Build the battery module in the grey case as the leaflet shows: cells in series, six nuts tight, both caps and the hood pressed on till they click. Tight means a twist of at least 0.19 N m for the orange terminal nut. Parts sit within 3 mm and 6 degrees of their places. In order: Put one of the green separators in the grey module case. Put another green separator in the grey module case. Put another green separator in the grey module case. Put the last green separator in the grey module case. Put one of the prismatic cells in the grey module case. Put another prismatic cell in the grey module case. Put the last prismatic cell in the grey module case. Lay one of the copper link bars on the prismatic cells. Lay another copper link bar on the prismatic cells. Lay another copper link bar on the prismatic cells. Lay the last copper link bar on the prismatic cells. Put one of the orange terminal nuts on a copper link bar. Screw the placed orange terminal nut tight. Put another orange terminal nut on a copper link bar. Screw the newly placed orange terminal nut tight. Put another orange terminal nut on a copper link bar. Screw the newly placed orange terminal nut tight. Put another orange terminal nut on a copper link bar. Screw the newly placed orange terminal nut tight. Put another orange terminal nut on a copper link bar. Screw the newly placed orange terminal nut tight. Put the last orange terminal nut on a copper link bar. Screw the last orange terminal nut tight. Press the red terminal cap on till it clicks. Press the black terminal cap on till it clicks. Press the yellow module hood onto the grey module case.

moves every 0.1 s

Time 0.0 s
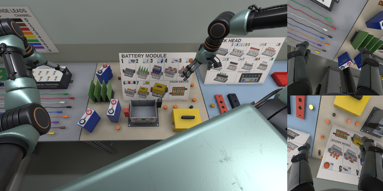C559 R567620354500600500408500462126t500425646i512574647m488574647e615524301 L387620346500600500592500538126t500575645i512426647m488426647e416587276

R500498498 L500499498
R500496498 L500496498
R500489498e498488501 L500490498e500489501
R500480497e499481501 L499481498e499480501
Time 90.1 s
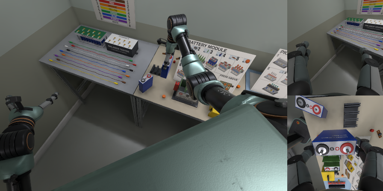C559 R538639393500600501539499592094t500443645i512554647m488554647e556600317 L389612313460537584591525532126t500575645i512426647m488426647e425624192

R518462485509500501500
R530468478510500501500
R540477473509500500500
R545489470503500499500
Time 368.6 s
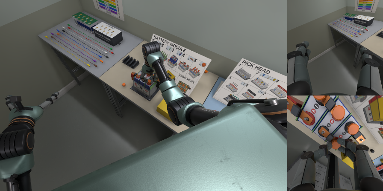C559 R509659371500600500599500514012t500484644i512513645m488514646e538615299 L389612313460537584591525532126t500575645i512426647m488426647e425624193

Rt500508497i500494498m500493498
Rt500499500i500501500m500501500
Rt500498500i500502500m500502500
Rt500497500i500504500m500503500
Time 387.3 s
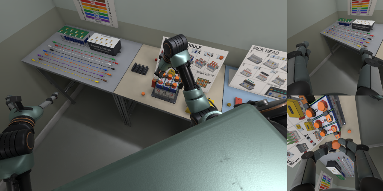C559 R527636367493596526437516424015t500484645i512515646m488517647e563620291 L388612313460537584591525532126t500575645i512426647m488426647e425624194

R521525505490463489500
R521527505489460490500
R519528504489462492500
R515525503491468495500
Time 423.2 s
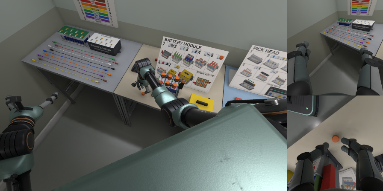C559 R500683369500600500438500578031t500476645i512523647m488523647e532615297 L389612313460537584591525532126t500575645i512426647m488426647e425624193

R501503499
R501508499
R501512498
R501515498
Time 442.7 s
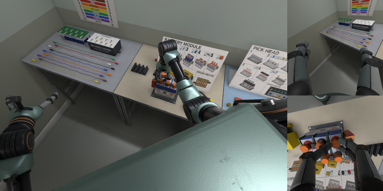C559 R528658373500600500418500557015t500484645i512515647m488516647e555616299 L388612313460537584591525532126t500575645i512426647m488426647e425624193

R500499499500559500500
R500500499500559500500
R500499499500559500500m500493497
R500499499500560500500
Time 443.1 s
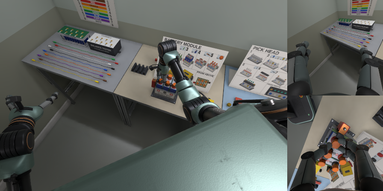C559 R528658373500600500488500599015t500484645i512515646m488516647e554616299 L388612313460537584591525532126t500575645i512426647m488426647e425624193

R500499500500560500500
R501499500500560500500
R501499500500560500500
R501499500500559500500
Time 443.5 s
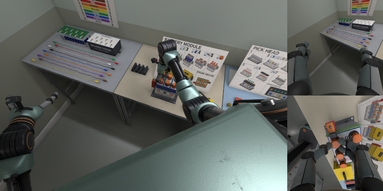C559 R528658373500600500567500574015t500484645i512515646m488515646e554616300 L389612313460537584591525532126t500575645i512426647m488426647e425624193

R501499500500560500500
R501499500500559499500
R501499499500558499500
R501499499501560500500
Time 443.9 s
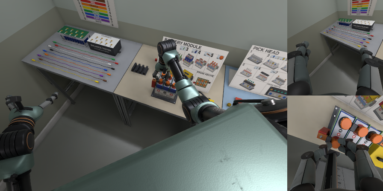C559 R528658373500600499600500497015t500484645i512515646m488515646e554616300 L389612313460537584591525532126t500575645i512426647m488426647e425624193

R502499499501559500500
R502499499500559500500
R501499499499551500500t500508497i500495498m500495498
R501499499500512500500t500503499i500498499m500498499
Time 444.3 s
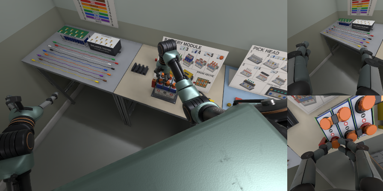C559 R528658373500600500567500426015t500484645i512515646m488515646e554616300 L389612313460537584591525532126t500575645i512426647m488426647e425624193

R501498498500469500500t500499500i500501500m500501500
R500497498500446500500t500498500i500502500m500502500
R500496498500442500500t500497500i500504500m500504500
R500497498500441500500t500497500i500504500m500504500
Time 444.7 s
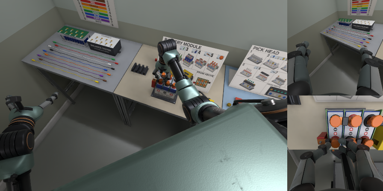C559 R528657373500600500597500477019t500481646i512517646m488517646e554616300 L389612313460537584591525532126t500575645i512426647m488426647e425624193

R500498498500441500500
R500499499500441500500i500502500
R501499499500441500500
R501499498500441501500i500501500
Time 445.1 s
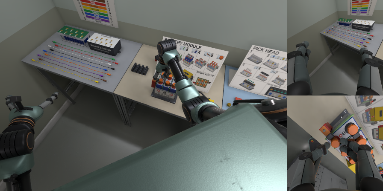C559 R528657373501600500581500558025t500478646i512520647m488520646e554616300 L388612313460537584591525532126t500575645i512426647m488426647e425624193

R501499498500441501500
R501499499500441500500
R501499499500441500500
R501499499500440500500
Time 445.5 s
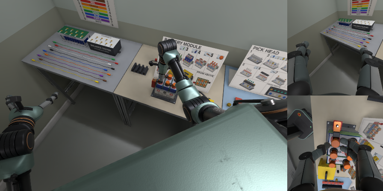C559 R528657373500600500509500600025t500478646i512520647m488520646e554616299 L388612313460537584591525532126t500575645i512426647m488426647e425624193

R502499499500441500500
R502499499500441500500
R501499499500440500500
R501499499500441500500
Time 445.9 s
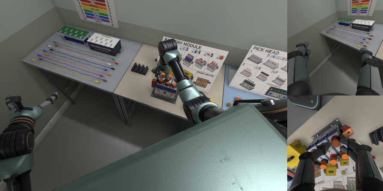C559 R528657373500600500431500572025t500478646i512521647m488520646e555616299 L388612313460537584591525532126t500575645i512426647m488426647e425624193

R501499500500441500500
R501499500500441500500
R500499500500441500500
R500499500500441500500
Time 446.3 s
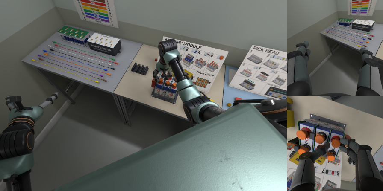C559 R528657373500600500400500495025t500478646i512521647m488520646e555616300 L388612313460537584591525532126t500575645i512426647m488426647e425624193

R500499500500441500500
R500499499500441500500
R500500499500440500500
R500501499500440500500t500503499i500498500m500498500
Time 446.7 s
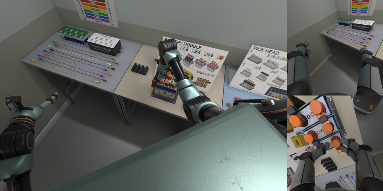C559 R528657373500600500437500422025t500478646i512521647m488520646e555616300 L388612313460537584591525532126t500575645i512426647m488426647e425624193

R499502500500440500500t500506499i500495500m500496500
R499501499500442500500t500506500
R500500499500458500500i500495500m500496500
R500499498500481500500t500499500i500495500m500501500
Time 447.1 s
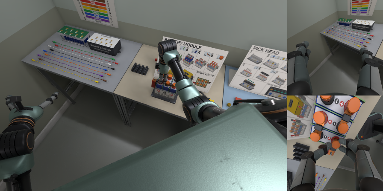C559 R528658373500600500509500400017t500483646i512517647m488517646e554616300 L388612313460537584591525532126t500575645i512426647m488426647e425624193

Rt500503499i500498499m500499500
Rt500507497i500496498m500497499
Rt500509497m500495499
R501499499500517500500t500507498m500496499
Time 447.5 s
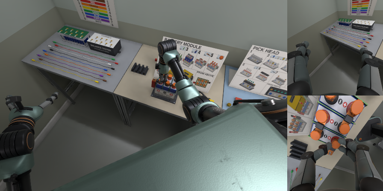C559 R528658373500600500511500401016t500483645i512515646m488516646e554616300 L388612313460537584591525532126t500575645i512426647m488426647e425624193

R501499499500540500500t500507498
R501499498500554500500i500496499
R501499498500558500500
R501500498500559500500t500508497i500495498m500495498
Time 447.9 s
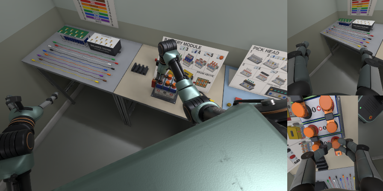C559 R528658373500600500439500421015t500484646i512515646m488517646e554616300 L388612313460537584591525532126t500575645i512426647m488426647e425624193

R501500498500560500500t500509496i500494498m500494498
R501499498500559500500t500510496m500493498
R500499499500559500500
R500499499500560500500
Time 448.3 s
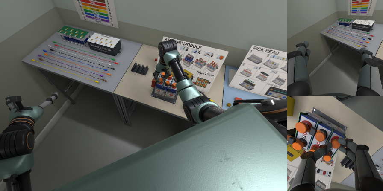C559 R528658373500600500400500494015t500484645i512515646m488516646e555616300 L388612313460537584591525532126t500575645i512426647m488426647e425624193

R500499499500559500500t500509497
R500500499500559500500
R500500499501560500500
R500499499501560500500
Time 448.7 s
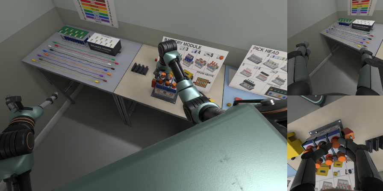C559 R528658373500600500430500571015t500484645i512515646m488516646e555616300 L388612313460537584591525532126t500575645i512426647m488426647e425624194

R500499499500559500500
R500500499500559500500
R500500500500560500500
R501500500500559500500
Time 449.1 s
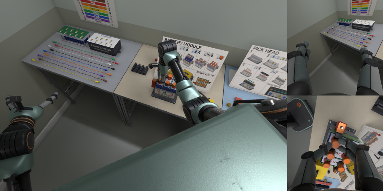C559 R528658373500600500508500600014t500484645i512515646m488516646e554616299 L388612313460537584591525532126t500575645i512426647m488426647e425624193

R501499500500560500500
R501500500500559500500
R501500500500559500500
R501499500500558500500
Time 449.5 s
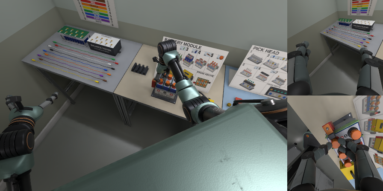C559 R528658373500600500580500560014t500484645i512515646m488516646e554616300 L389612313460537584591525532126t500575645i512426647m488426647e425624193

R501500499500560500500
R501500499500559500500
R501500499500559499500
R502500499500559499500
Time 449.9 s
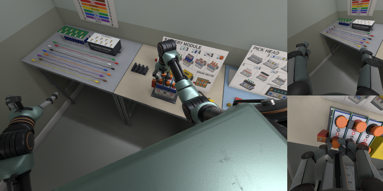C559 R528658373500600500598500479014t500484645i512515646m488516646e554616300 L389612313460537584591525532126t500575645i512426647m488426647e425624193

R502500499500559500500
R502500499500560500500
R502499499500538500500t500505498i500497499m500497499
R501499498500494500500t500501500i500499500m500499500
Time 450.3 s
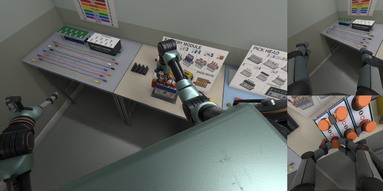C559 R528658373500600500567500425015t500484645i512515646m488516646e554616300 L389612313460537584591525532126t500575645i512426647m488426647e425624193

R500498498500457500500t500499500i500502500m500501500
R500497498500443500500t500498500i500503500m500503500
R500496498500440500500t500497500i500504500m500505500
R501497498500441500500m500503500
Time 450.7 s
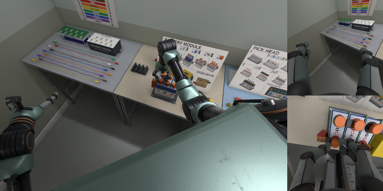C559 R528657373500600500600499496021t500480646i512518646m488519646e554616300 L388612313460537584591525532126t500575645i512426647m488426647e425624193

R500498498500440500500t500497500m500502500
R500499499500441500500i500502500m500501500
R500499499500441501500
R501499499500442501500
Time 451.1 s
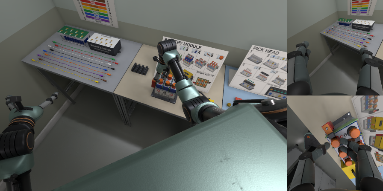C559 R528657373500600500569500573025t500478646i512520646m488520646e554616300 L388612313460537584591525532126t500575645i512426647m488426647e425624193

R502499499500441500500
R501499498500440500500
R501499498500440500500
R501499499500441500500
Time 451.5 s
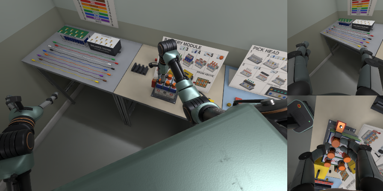C559 R528657373500600500490500600025t500478646i512520646m488520646e554616299 L388612313460537584591525532126t500575645i512426647m488426647e425624193

R501499500500442500500
R501499500500440500500
R501499499500440500500
R501499499500441500500
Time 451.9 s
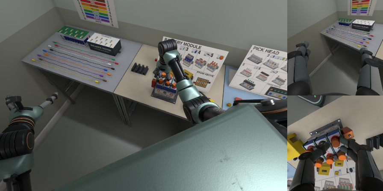C559 R528657373500600500419500558025t500478646i512520646m488520646e555616299 L388612313460537584591525532126t500575645i512426647m488426647e425624193

R501499499500440500500
R501499500500441500500
R501499500500441500500
R500499500500441500500
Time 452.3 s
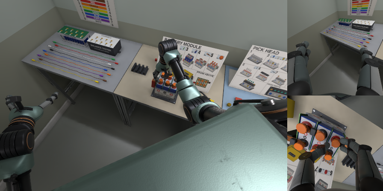C559 R528657373500600500403500477025t500478646i512520646m488520646e555616300 L388612313460537584591525532126t500575645i512426647m488426647e425624193

R500499500500441500500
R500499500500441500500
R500501499500441500500
R500502499500441500500t500506499i500495500m500495500
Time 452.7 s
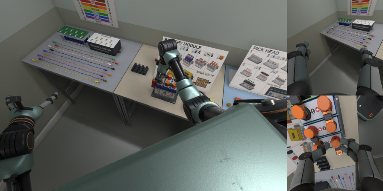C559 R528658373500600500453500411025t500478646i512520646m488520646e555616300 L388612313460537584591525532126t500575645i512426647m488426647e425624193

R499502499500440500500
R499500499500446500500t500506500
R500499499500466500500t500505500i500495500m500501500
Rt500501500i500499500m500499500
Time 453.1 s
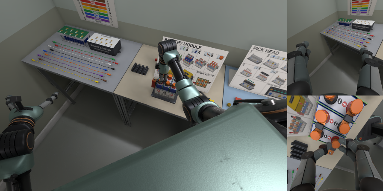C559 R528658374500600500513500401017t500483646i512516647m488517647e554616300 L388612313460537584591525532126t500575645i512426647m488426647e425624193

R501500498500498500500t500504498i500496499m500496499
Rt500508496i500494497m500492497
Rm500493498
R500499499500505500500t500509497
R501499499500525500500
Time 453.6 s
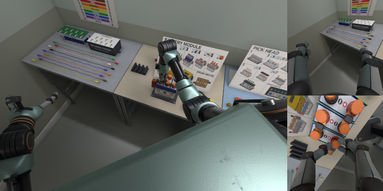C559 R528658373500600500511500401014t500484645i512514646m488516646e554616300 L388612313460537584591525532126t500575645i512426647m488426647e425624193

R501500499500545500500t500509497
R501500498500554500500i500495499m500493498
R501500498500557500500
R501500498500557500500
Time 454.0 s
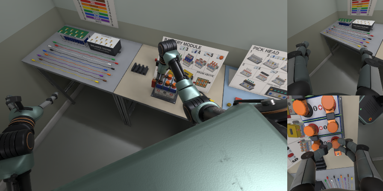C559 R528658373500600500444500417014t500484645i512514646m488516646e554616300 L388612313460537584591525532126t500575645i512426647m488426647e425624193

R501500499500557500500
R501500499500556500500
R500500499500557500500
R500500499500556500500
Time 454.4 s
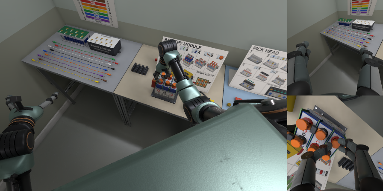C559 R528658373500600500401500485014t500484645i512514646m488516646e555616300 L388612313460537584591525532126t500575645i512426647m488426647e425624194

R500500499500557500500
R500500499500556500500
R500500499500557500500
R500500499500556500500
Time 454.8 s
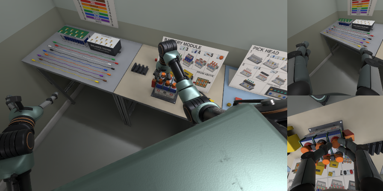C559 R528658373500600500421500561014t500484645i512514646m488516646e555616300 L388612313460537584591525532126t500575645i512426647m488426647e425624194

R500500499501557500500
R501500499501558500500
R501500499500558500500
R501500500500556500500
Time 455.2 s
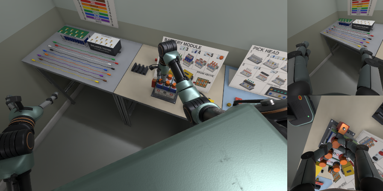C559 R528658373500600500492500600014t500484645i512514646m488516646e555616299 L388612313460537584591525532126t500575645i512426647m488426647e425624193

R501500500500556500500
R501500500500556500500t500505498i500498499m500495498
R501500499500552500500
R501501499500532500500
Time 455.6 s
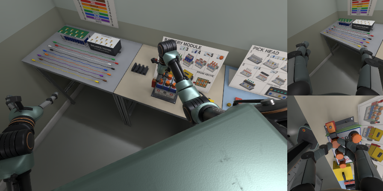C559 R528658373500600501565500576012t500485645i512513645m488514646e554616300 L389612313460537584591525532126t500575645i512426647m488426647e425624194

R501501499500512500500m500497500
hold
hold
R501501499499494500500t500502499m500499499
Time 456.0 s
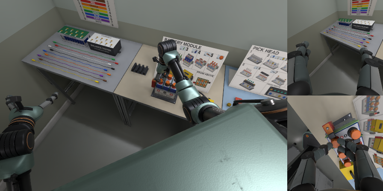C559 R528658373500600501573500569011t500485644i512513645m488514646e554616299 L388612313460537584591525532126t500575645i512426647m488426647e425624194

R501500499499488500500t500501500i500500501
R501499499500485500500t500499500i500501500m500501500
R501497499500485500500t500498500i500502500m500503500
R501499499500485500500t500496500i500504500m500505501
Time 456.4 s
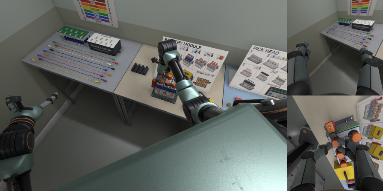C559 R528658373500600500559500581013t500484645i512514646m488514646e554616299 L388612313460537584591525532126t500575645i512426647m488426647e425624193

R501502499500485500500
R501504499500486500500t500497500i500504500m500504500
R500504499500487500500t500503501i500497501m500497501
R500502499501491500500t500501501i500497501m500496500
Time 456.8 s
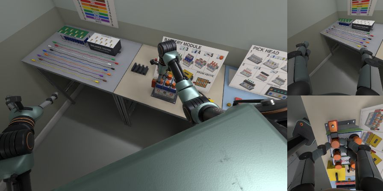C559 R528659373500600500542500591020t500481645i512518646m488519646e554616299 L388612313460537584591525532126t500575645i512426647m488426647e425624193

Rt500498501
R501500499i500501500m500494500
Rt500513495i500491497m500491497
Rt500526488i500481492m500482492
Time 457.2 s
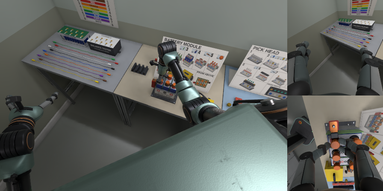C559 R528660373500600501539499592017t500481645i512516647m488514647e554617299 L388612313460537584591525532126t500575645i512426647m488426647e425624193

Rt500527487i500480491m500481491
Rt500523489i500482492m500484492
Rm500484493
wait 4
R500498499
R499497499
hold
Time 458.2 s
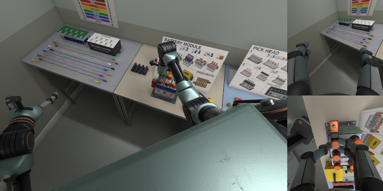C559 R528660372500600500539499592013t500483645i512515646m488513646e554617299 L388612313460537584591525532126t500575645i512426647m488426647e424624193

hold
Rt500526487i500479490m500482491
Rt500528485i500477489m500479490
R500498499500503500500t500531482i500475487m500477488
R499498500500519500500
R499497500500536500500
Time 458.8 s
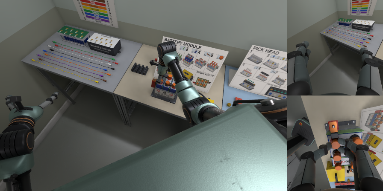C559 R528660373500600500548500588013t500484645i512514646m488513646e554617299 L388612313460537584591525532126t500575645i512426647m488426647e424624193

R500497500500543500500t500528485i500478490m500479490
R500497500500542500500t500530483i500476489m500477489
R500497500500533500500i500476488
R500497500500522500500
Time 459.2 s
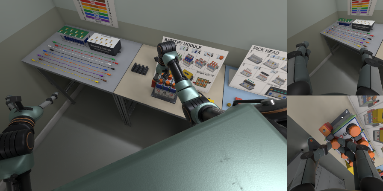C559 R528660373500600500587500549012t500484645i512514646m488513646e554616299 L388612313460537584591525532126t500575645i512426647m488426647e425624193

R500498500501511500500m500477488
R500498499501505500500
hold
hold
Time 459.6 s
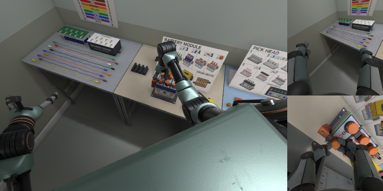C559 R527660373500600500592500540012t500484644i512514646m488513646e554616299 L388612313460537584591525532126t500575645i512426647m488426647e424624193

Rt500523489i500481492m500482492
Rt500508497i500493498m500494498
Rt500499500i500501500m500501500
Rt500498500i500502500m500502500
R500492499t500497500i500503500m500502500
R501485498t500497500i500503500m500503500
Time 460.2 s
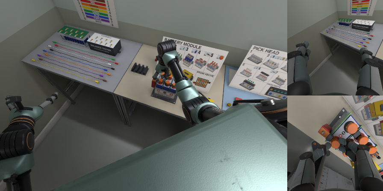C559 R527658373500600500592500540019t500481645i512517647m488516647e554616299 L388612313460537584591525532126t500575645i512426647m488426647e425624193

R503476498502499501500i500503499m500502499
R508473497504497501500i500503500m500504500
R524476495504492500500t500499500i500503500
R541482494503486499500t500499500m500503500
